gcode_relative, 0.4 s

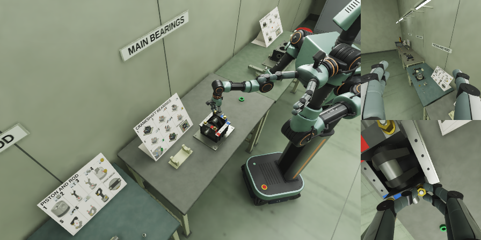R 546 -229 168, -1 0 -100, 31 -95 0, 8, tips 0 -14 145, 12 13 146, -12 11 145. L 556 351 878, 95 25 -17, 25 -97 -6, 126, tips 0 75 145, 12 -74 147, -12 -74 147. Base. Camera 879 761 1315, -4 -64 -77, -99 15 -7

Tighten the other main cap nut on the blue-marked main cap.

T1 G91 G1 X0.1 Y0.5 Z-0.1 A0.0 B0.1 C-28.1 S0.0
T1 M100 (thumb) 0.0 -1.0 0.6
